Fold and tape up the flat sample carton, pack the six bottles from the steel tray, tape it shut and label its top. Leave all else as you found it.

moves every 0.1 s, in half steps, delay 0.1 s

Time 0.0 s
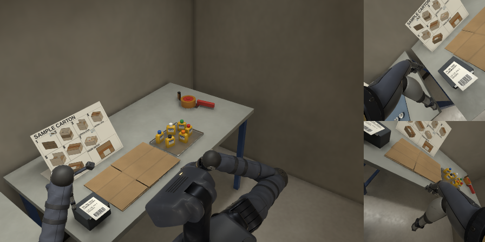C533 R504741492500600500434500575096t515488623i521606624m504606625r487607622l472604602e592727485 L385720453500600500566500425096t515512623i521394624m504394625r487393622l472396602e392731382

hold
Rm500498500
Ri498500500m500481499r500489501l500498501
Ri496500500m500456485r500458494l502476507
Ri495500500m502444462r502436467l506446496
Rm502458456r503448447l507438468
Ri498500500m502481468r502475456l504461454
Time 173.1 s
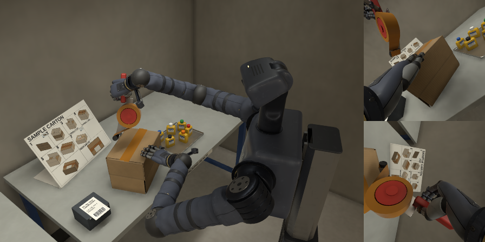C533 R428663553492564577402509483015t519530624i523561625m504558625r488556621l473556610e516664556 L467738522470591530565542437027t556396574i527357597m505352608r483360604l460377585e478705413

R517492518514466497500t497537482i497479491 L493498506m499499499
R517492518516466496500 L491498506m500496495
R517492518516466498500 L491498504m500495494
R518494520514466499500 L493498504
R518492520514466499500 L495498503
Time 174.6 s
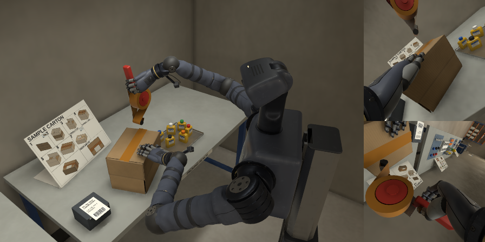C533 R437658569425534556455536418015t518530624i522562625m504559625r488556621l473556610e550666579 L462739525470591530565542437030t556396574i527357597m504347602r483359602l460377585e478705415

R512500524518466498500 L502508500r499497496
R512502524516466498500 L502506500r499497495
R515508533508472500500 L500506500r499497496
R518514547499482502500 L500508500r499497495
R520530563486492503500 L500508500
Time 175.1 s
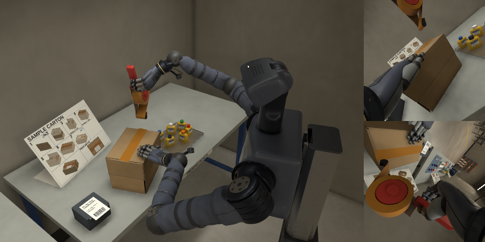C533 R440659575411529535481547414015t518530624i522562625m504559625r488556621l473556610e555667581 L462740525470590530565543437030t556396574i527357597m504347602r483356599l460377585e478705415

R520544571477498506500 L500508500r499498496
R519556576473500507500t494536483i498478491 L500508498r499499497
R516562572473502507500 L500510498m500501502r499498495
R512568557477502506500 L500512498i500501502r499498495
R507574537483502504500e512528497 L500512498m501502503r499497494e499496502
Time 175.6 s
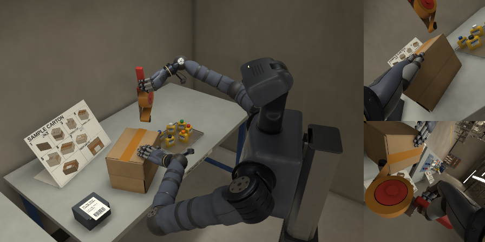C533 R445672593408530526482527405016t517530624i523561625m504559625r487556622l473556610e562674581 L462741525469590530564543437031t556396574i527355595m504345600r482354596l460377585e479706414

R502580516488502503500e511530495 L500512498i500503503m501503504r499497494
R501580504494502501500e511530495 L498514499m501504504r500497493
R500552498 Lm501504505
R500516498500500500500m500488495r501494498 Li500504505r500499498
Li501503504m501505505r500502503l501502502
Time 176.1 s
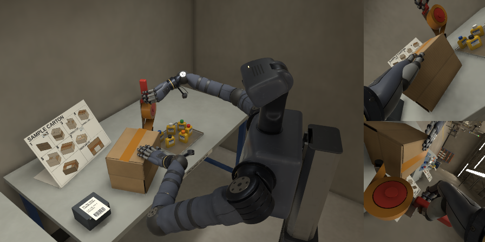C533 R446691598408530524480516403016t516529624i523561625m504559625r487557622l473556610e565682580 L462742525468590531564545437032t556396574i527354594m504344599r482351590l460376584e478706414

Li501504505m501505506r501503506
Li500505506m501506506r501504506l501503503
Lr501503505l500503503
Li500506507
R500496500 Lm500506507l500503503
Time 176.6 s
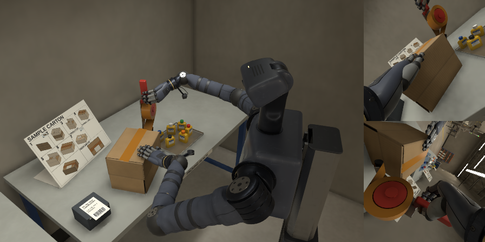C533 R446691598408530524481516403016t516529624i523561625m503559625r488557622l473556610e565682580 L462742525468589531564545437031t556396574i527355595m505345600r482353595l461377584e478706414

Li500506507m500506506r500504504l500502502
Lm500506507r500505505
L501514498r500504504l500501502
Rm501487494r501493497 Lm500506507r500502502
R497500488500502502500 Li500505505l500502503
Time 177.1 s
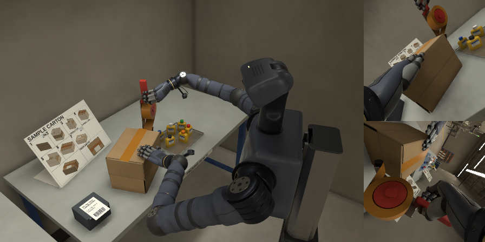C533 R446691598408530524481516403016t516529624i523561625m503559625r488557622l473556610e565682580 L462742525468589532564545438030t556396574i527356596m504346601r482355597l460378585e478706414

R497500470500504506500 L500516498r500502502
R498500459496506509500 Lr501503503
R499500463490506511500 Li500506506
R497498474483508513500
R496498484472510511500 L500518498r500503504l500501501
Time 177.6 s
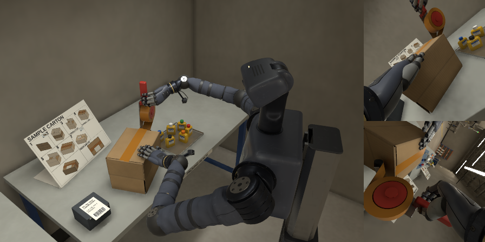C533 R446691591407526526476511404016t516529624i523561625m504559625r488557622l473556610e569684580 L462742525468589532564545438030t556396574i527356596m504346601r482355597l460378586e479706414

R497498488466510511500 Lm501506507
R498498490464510511500t501538483i497483492l501497499e511522493
R496496491464510511500i497486494m501490495r501492497e508522492
R496494491466508511500t506541483i497489495l501493498 Li499506506m500506506
R496492491473506509500t508542483i498493497m501492496 Lm500505505r501503503
